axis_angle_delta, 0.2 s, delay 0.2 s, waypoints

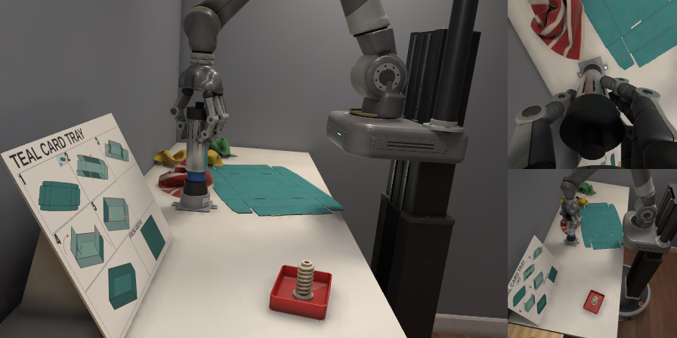R 519 5 204, 0 0 -100, -91 41 0, 51, tips 0 -38 175, 30 21 178, 0 36 178, -30 20 178. Camera 456 1182 405, -8 -97 -24, -100 6 8

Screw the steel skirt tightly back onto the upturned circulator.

position: 0.1 0.0 -0.8; gripper: 3.7; thumb: 0.0 2.3 -0.7; index: 0.0 -1.4 -0.5; middle: 0.0 -1.4 -0.3; ring: 0.0 -1.2 -0.4
